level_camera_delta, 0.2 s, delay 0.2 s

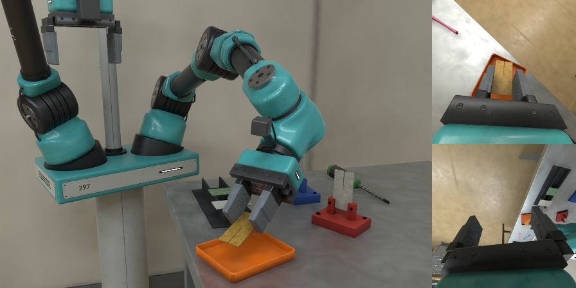R -225 6 685, 0 100 0, 81 0 58, 94. L 42 235 538, -48 63 -61, -78 1 63, 36. Camera 303, 0 23 97, 100 0 0

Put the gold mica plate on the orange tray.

R500500500 L499529502500500500498
